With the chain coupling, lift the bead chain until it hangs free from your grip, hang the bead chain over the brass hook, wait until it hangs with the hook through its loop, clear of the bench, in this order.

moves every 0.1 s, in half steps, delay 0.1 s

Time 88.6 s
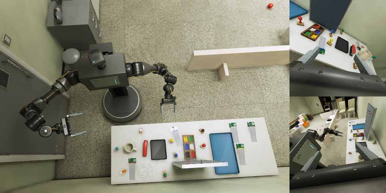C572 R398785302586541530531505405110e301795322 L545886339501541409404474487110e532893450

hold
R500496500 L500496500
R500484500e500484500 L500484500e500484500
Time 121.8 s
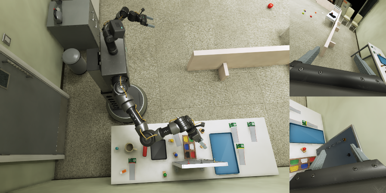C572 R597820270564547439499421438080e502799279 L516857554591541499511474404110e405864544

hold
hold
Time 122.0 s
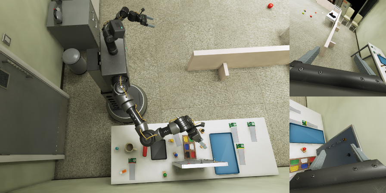C572 R597820270564547439499421438080e502799279 L516857555591541499511474404110e405864544

hold
hold
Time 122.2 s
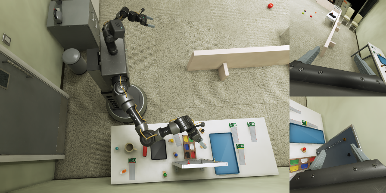C572 R597820270564547439499421438080e502799279 L516857555591541499511474404110e405864544

hold
hold
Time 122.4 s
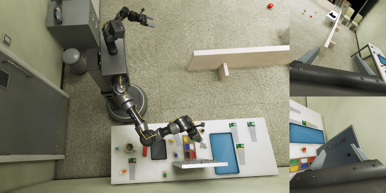C572 R597820270564547439499421438080e502799279 L516857555591541499511474404110e405864544

hold
hold
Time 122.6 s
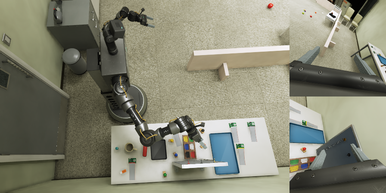C572 R597819270564547439499421438080e502799279 L516857555591541499511474404110e405864544

hold
hold
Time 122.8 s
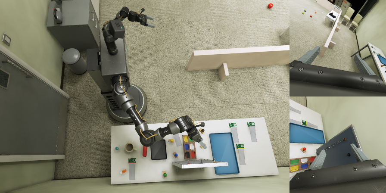C572 R597819270564547439499421438080e502799279 L516857555591541499511474404110e405864544

hold
hold
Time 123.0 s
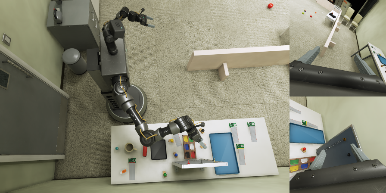C572 R597819270564547439499421438080e502799279 L516857555591541499511474404110e405864544

hold
hold
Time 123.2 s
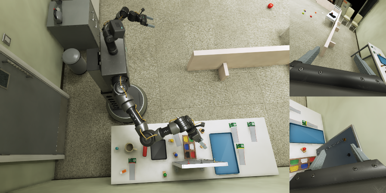C572 R597819270564547439499421438080e502799279 L516857555591541499511474404110e405864544

hold
hold
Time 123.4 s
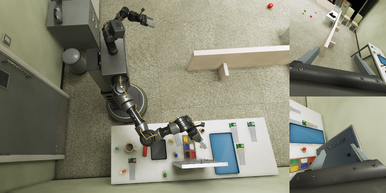C572 R597819270564547439499421438080e502799279 L516857555591541499511474404110e405864544

hold
hold
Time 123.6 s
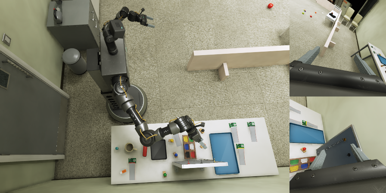C572 R597819270564547439499421438080e502799279 L516857555591541499511474404110e405864544

hold
hold
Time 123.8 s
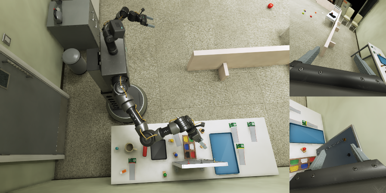C572 R597819270564547439499421438080e502799279 L516857555591541499511474404110e405864544

hold
hold
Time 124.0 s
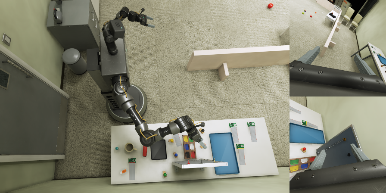C572 R597819270564547439499421438080e502799279 L516857555591541499511474404110e405864544

hold
hold
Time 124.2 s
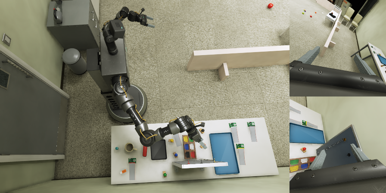C572 R597819270564547439499421438080e502799279 L516857555591541499511474404110e405864544

hold
hold
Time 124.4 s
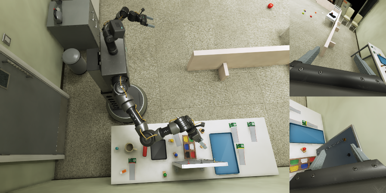C572 R597819270564547439499421438080e502799279 L516857555591541499511474404110e405864544

hold
hold
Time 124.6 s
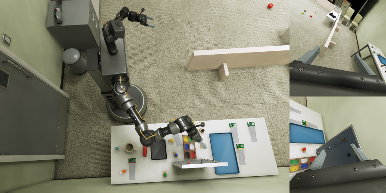C572 R597819270564547439499421438080e502799279 L516857555591541499511474404110e405864544

hold
hold
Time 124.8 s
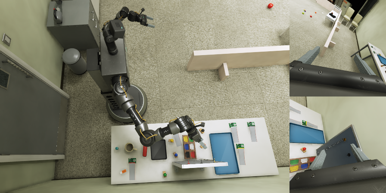C572 R597819270564547439499421438080e502799279 L516857555591541499511474404110e405864544

done
